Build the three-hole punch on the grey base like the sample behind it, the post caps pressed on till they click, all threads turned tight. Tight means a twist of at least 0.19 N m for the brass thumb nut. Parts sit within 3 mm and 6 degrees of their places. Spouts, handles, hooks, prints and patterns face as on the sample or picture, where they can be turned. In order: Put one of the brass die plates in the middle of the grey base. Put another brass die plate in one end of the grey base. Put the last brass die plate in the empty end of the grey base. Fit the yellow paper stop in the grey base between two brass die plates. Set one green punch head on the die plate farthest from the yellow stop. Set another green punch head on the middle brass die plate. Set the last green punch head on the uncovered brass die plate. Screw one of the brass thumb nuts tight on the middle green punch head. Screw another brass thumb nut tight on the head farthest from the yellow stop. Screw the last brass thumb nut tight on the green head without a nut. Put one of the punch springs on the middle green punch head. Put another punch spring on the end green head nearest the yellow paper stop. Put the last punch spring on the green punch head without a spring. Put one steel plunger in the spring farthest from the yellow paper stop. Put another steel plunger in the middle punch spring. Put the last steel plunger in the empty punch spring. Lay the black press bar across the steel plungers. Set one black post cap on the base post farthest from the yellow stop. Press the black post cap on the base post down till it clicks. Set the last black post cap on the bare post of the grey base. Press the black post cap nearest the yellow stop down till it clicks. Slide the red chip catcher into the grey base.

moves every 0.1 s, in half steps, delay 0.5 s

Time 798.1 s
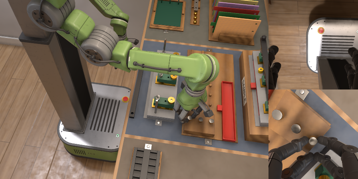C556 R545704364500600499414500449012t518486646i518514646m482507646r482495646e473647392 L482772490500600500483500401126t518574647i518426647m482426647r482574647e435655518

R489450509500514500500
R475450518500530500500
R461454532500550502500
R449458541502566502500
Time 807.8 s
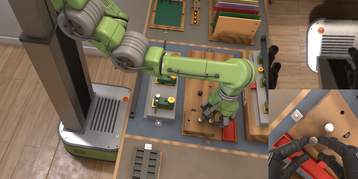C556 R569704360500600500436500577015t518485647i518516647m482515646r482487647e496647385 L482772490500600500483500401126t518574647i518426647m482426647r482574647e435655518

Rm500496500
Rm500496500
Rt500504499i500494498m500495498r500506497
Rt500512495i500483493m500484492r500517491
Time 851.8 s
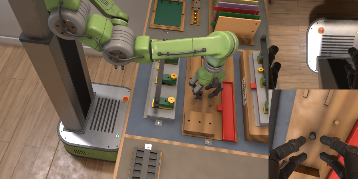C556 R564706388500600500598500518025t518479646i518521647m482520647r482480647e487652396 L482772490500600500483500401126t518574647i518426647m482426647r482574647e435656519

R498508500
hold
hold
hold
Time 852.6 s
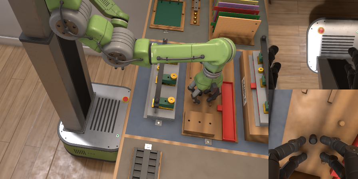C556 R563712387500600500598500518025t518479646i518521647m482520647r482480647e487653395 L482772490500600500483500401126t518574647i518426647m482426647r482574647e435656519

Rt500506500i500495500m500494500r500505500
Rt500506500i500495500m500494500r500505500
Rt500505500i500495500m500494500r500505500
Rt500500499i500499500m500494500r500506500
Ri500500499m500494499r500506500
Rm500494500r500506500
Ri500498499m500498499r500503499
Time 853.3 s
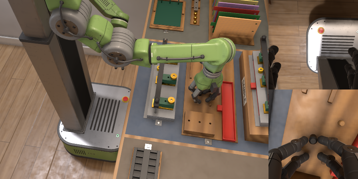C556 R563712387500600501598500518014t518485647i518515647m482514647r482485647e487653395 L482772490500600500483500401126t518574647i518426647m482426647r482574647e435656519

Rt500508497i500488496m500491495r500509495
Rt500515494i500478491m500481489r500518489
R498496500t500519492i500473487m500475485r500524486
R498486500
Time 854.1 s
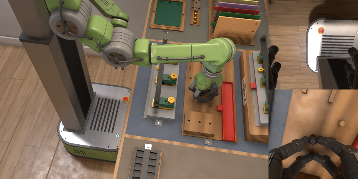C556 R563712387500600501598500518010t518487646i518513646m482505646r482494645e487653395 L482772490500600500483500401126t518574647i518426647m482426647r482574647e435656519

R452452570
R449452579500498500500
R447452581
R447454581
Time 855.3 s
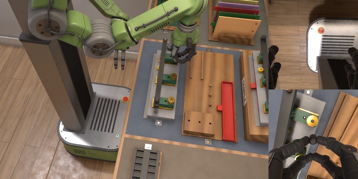C556 R540688421501600500598499519010t518487646i518513646m482504645r482494645e468648403 L482772490500600500483500401126t518574647i518426647m482426647r482574647e435656519

R497506506e498504500
R500504500e500504500
Re500500500
hold
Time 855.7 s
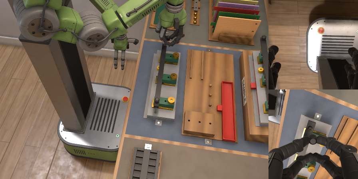C556 R532683434501600499598499518010t518487646i518513646m482504645r482494645e465643404 L482772490500600500483500401126t518574647i518426647m482426647r482574647e435655518

hold
hold
R500502500
R500504498
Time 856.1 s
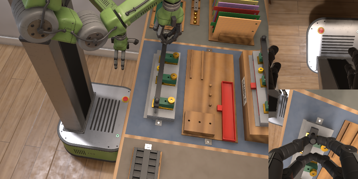C556 R531684436500600500598500518010t518487646i518513646m482504645r482494645e464643404 L482772490500600500483500401126t518574647i518426647m482426647r482574647e435655518

R500506498
R500506500
R500508500
R500508500
R500508498
R500508498
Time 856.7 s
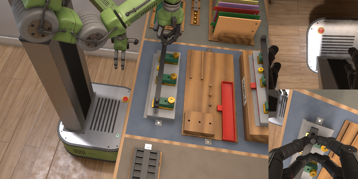C556 R531685436500600500598500519010t518487646i518513646m482504645r482494645e464644404 L482772490500600500483500401126t518574647i518426647m482426647r482574647e435655518

R498508498
R498508500
R498506500
hold
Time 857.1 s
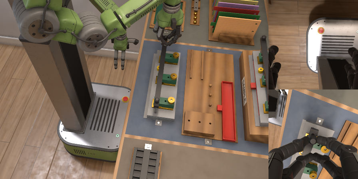C556 R531686436500600500598500519010t518487646i518513646m482504645r482494645e464645404 L482772490500600500483500401126t518574647i518426647m482426647r482574647e435655518

hold
Rt500509496i500487495m500488494r500512494
Rt500499500i500499500m500499500r500501500
Ri500501500m500501500r500499500
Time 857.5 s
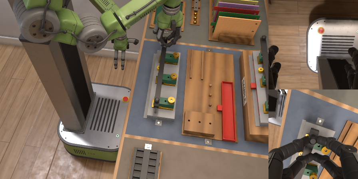C556 R531688436500600500598500519010t518487646i518513646m482504645r482494645e464645404 L482772490500600500483500401126t518574647i518426647m482426647r482574647e435655518

Rt500498500i500501500m500501500r500499500
Rt500498500i500502500m500502500r500498500
Rt500497500i500502500m500502500r500498500
Rt500495500i500506500m500510500r500491500
Rt500497500i500505500m500511500r500491500
Rt500499500i500502500
Rr500495501
R500494500m500503501
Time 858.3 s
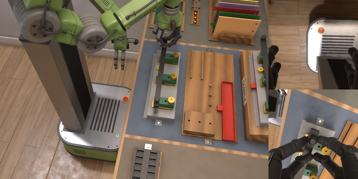C556 R531688436500600500598500519016t518484646i518516647m482507646r482491646e464646403 L482772490500600500483500401126t518574647i518426647m482426647r482574647e435655518

R500484498
R500476498500502500500t500504500i500495500m500496500r500505500
R498474498m500495500
R500480500t500504500i500495500m500495500
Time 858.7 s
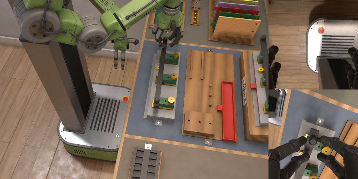C556 R531688436500600500598500519023t518481646i518520647m482517646r482483646e464646403 L482772490500600500483500401126t518574647i518426647m482426647r482574647e435655518

R500490500t500504500i500495500m500495500r500505500
R500500500t500504500i500495500m500495500r500505500
Rt500504500i500495500m500495500r500505500
R500504500t500504500i500495500m500495500r500505500
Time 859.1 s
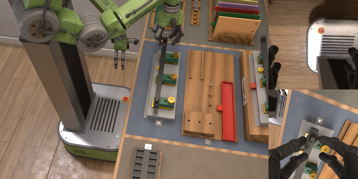C556 R531685436500600500598500518019t518483646i518517647m482517647r482483647e464643404 L482772490500600500483500401126t518574647i518426647m482426647r482574647e435655518

R500504498t500504500i500495500m500495500r500505500
R498506498t500504500i500495500m500495500r500505500
R498508498t500504500i500496500m500496500
R500510500t500502499i500496498m500495498r500505498
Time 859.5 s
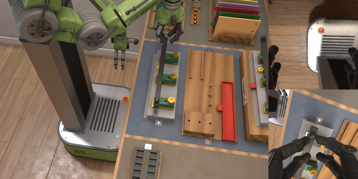C556 R531683436500600500598500518008t518488646i518512647m482511647r482489647e465643404 L482772490500600500483500401126t518574647i518426647m482426647r482574647e435655518

R498512498t500505497i500491495m500490495r500510495
R498518498
R498524498i500491496r500509496
R498526498m500492496
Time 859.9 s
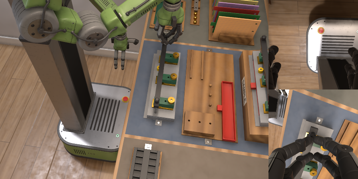C556 R531684436500600500598500518000t518492646i518507647m482507647r482493647e465644404 L482772490500600500483500401126t518574647i518426647m482426647r482574647e435655518

hold
R498524498
hold
hold
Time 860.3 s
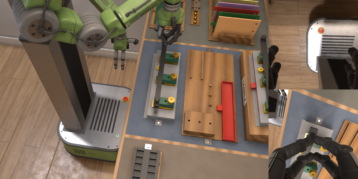C556 R531685436501600501598499518000t518493645i518507646m482506647r482494647e465645404 L482772490500600500483500401126t518574647i518426647m482426647r482574647e435655518

R498520498 L502494500
R498506498e496486498 L502482500e498482500
R498488498e496468498 L502466500e500466500
R498472498e496458498 L502458500e502456498
R498464498m500491496r500509496e498462500 L500462500e502462500
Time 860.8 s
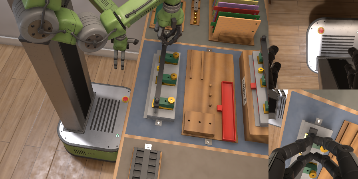C556 R531685436501600502598499518000t518493645i518507646m482506647r482494647e465645404 L482772490500600500483500401126t518574647i518426647m482426647r482574647e435655518

R496476498t500505498i500490496m500490495r500510495e500476500 L498478498e502476500
Rt500506497i500489495m500488494r500512494
Ri500488495m500487494r500513494
Rt500508497i500487494m500486493r500514493
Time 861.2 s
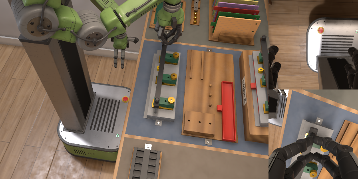C556 R531683436500600500598500518000t518494645i518506646m482506647r482494647e464639404 L482767490500600500483500401126t518574647i518426647m482426647r482574647e435650518

Rt500509496i500486493m500485492r500515492
Rt500506497i500489494m500488494r500512494
R501502494500490500500t500503498i500493496m500492496r500508496 L500498500
R507504487500476500500t500493500i500505499m500504499r500496499
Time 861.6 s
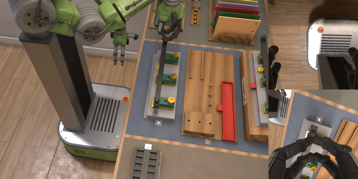C556 R531679436500600500598500518000t518494645i518505646m482506646r482495646e464636403 L482763490500600500483500401126t518574647i518426647m482426647r482574647e435647518

R514508479498456500500t500484501i500517501m500516500r500483500
R521512470498438498500t500482501i500520501m500519500r500480500
R525514464498426498500t500487501m500516501r500484501
R527516460496420498500
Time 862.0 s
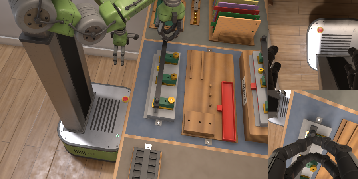C556 R531679436500600500598500518000t518494645i518505646m482506646r482495646e464636403 L482763490500600500483500401126t518574647i518426647m482426647r482574647e435647518

R527516460496418496500t500499500i500503500
R527514460498416496500m500501500
R525514460498416496500t500501500
R527514460500418496500i500499500m500499500r500501500e501492494
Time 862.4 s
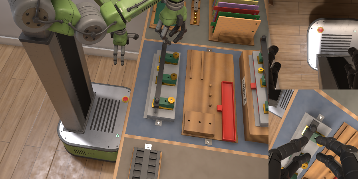C556 R535681431501600499586500551026t518478646i518520646m482520646r482480646e465636403 L482763490500600500483500401126t518574647i518426647m482426647r482574647e435647518

R527516460500418496500e501490494 Le504498498
R527516460499418494500e505492494
R525516460499418494500
R527514460500416496500
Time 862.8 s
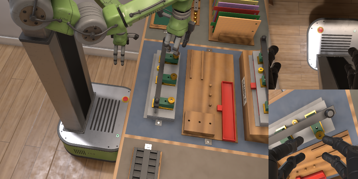C556 R540684423503600498543500590034t518475646i518525646m482525646r482475646e466635402 L482763490500600500483500401126t518574647i518426647m482426647r482574647e435647518

R527514460500416496500
R527514460502418496500
R527516460502418496500
R529516459502416496500
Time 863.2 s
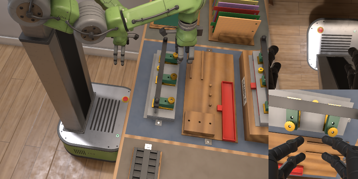C556 R546688415506600501485499599032t518476646i518524646m482524646r482476646e467633401 L482763490500600500483500401126t518574647i518426647m482426647r482574647e435646518

R529514459502416498500
R527514460504418498500
R527514460504418498500
R527516460504416498500
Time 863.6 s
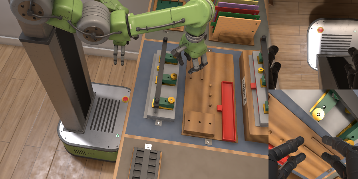C556 R552691406506600507432499574032t518476646i518524646m482524646r482476646e472632399 L482763490500600500483500401126t518574647i518426647m482426647r482574647e435646518

R529514459502416498500
R527514460502416500500e559472481 Le500502500
R527514460502418500500
R527514462504418500500
